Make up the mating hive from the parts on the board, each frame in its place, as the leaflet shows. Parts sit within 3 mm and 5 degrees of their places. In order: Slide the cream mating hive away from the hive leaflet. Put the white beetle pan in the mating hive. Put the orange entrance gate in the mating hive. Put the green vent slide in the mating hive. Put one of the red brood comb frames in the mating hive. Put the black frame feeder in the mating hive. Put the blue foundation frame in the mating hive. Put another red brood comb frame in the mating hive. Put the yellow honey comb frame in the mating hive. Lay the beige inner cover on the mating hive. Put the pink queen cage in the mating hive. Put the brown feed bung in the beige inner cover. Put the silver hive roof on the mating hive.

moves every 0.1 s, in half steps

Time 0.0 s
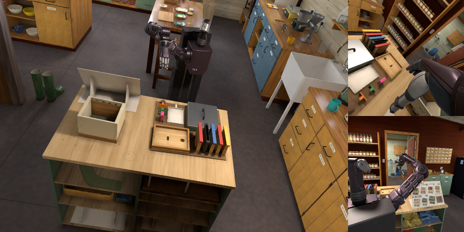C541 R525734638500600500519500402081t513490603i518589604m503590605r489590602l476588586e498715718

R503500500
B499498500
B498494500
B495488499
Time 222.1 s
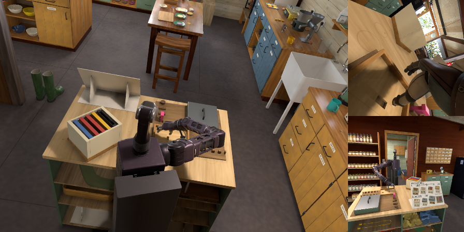C541 R537814562485592535402483503066t513500605i520579606m505579606r492534555l482533550e597748497

hold
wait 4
R497498500
hold
hold
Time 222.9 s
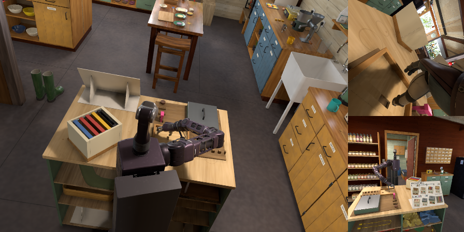C541 R537815562485592536402483503066t513500605i520579606m505579606r492534555l482533550e596749497

hold
R495520506
R493540511
R492546509
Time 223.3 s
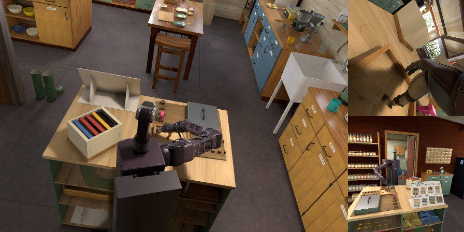C541 R537821564485592535402483503066t513500605i520579606m505579606r492534555l482533550e594752498

R495538504
R497528500500500500500
R499520498
R499510498
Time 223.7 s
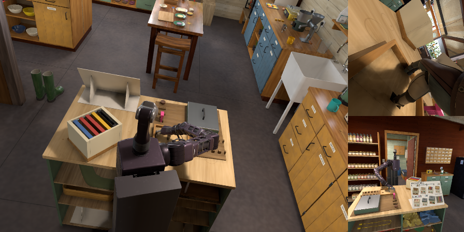C541 R536826564485592535402483503066t512501605i520579606m505579606r492534555l482533550e591756499

Rt500499499
hold
Rm500499500
Rt500505500i500497500m500496499r500500499l500500499
Rt500503501i500498500m500498500
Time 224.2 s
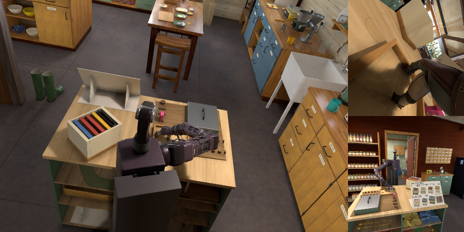C541 R536826564485592535402483503064t512502604i520579606m505578605r492534555l482533550e591757499

Rt500497501i500503500m500504500
Rt500489499i500507500m500511500r500500501l501500501
Rt500487498i500509499m500512500
Rt501487497i500506499m500510500
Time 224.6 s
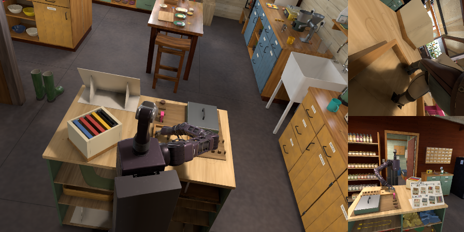C541 R536826564485592535402483503069t512500605i520583606m505581606r492534555l482533550e591757499

Rt500485496i500505499m500511499
Rt501483495i500506498m500511498
Rt501481494i500507498m501512498
Rt501479493i500508497m501514497
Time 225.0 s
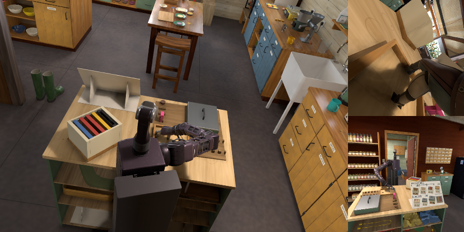C541 R536826564485592535402482503070t512500605i520584606m505583607r492534556l483533550e591757499

Rt501478492i500509497m501515497
R499500498t501476492i500510496m501516496
Rt502475491i500510496m501518495
Rt501475491i500511495m501519495
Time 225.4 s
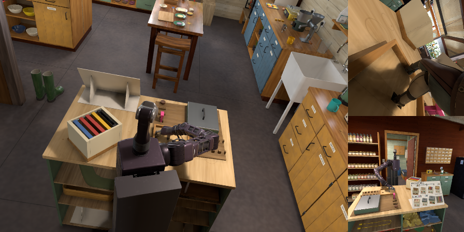C541 R536826564485592535402482503071t513501605i520584606m505583607r492534556l483533550e591757499

Rt502474490i500512495m501520495
Rt502472489i500513494m501521494
Rt499471488i500514494m501522493
Rt502469487i500515494m501523493
Rt500468486m501524493
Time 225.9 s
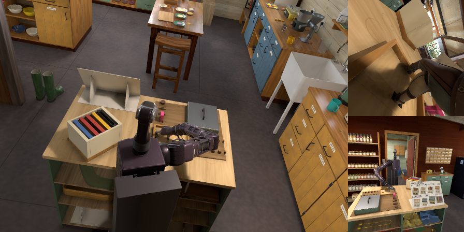C541 R536826564484592535402482503072t513501606i520586605m505584606r492534556l483533550e591757499

Rt503466484i500515493m501524492
Rt502464483i500516493m501525492
Rt502463482m501525491
Ri500516493m501526491
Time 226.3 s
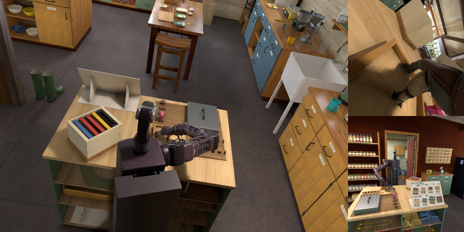C541 R536826564485592535402482503072t513501606i520587605m506586606r492534556l483533550e591757499

Rt502462481m501526490
Ri499516492m501527490
hold
Rt502461481m501528489
Rm500529489
Rt502461480i499517491m500529488
Rt502460480m500529488
Rt503459480i499517491m500529488
Rm500530487
Ri499518491
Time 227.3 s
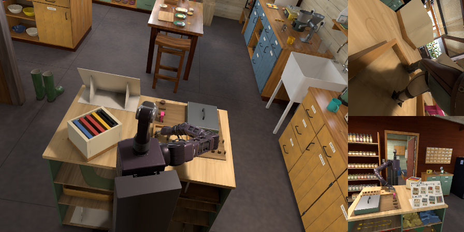C541 R536826564485592535402483503072t514503606i520587605m506587606r492534556l483533550e591757499

Ri499518491m500531487
Ri499518491
hold
Ri499517491
Ri499516491m499530486
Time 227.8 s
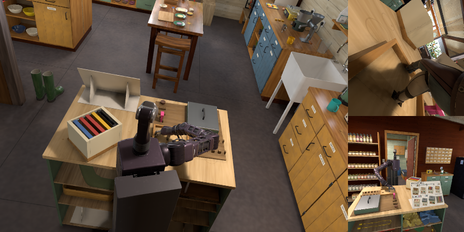C541 R536826564485592535402483503072t514503607i520588604m506588606r492534556l483533550e591757499

Rt503458479i498515492
Ri498512495
Rt504458479i499510497
Ri499507498
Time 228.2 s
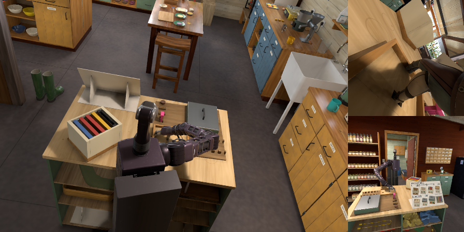C541 R536826564485592535402483503073t514503607i519589603m505587606r492534556l483533550e591757499

Ri499505498
Ri499504499m500531487
Ri499503499m500532486
Ri499501500
Ri499501500
Ri499499500m499533486
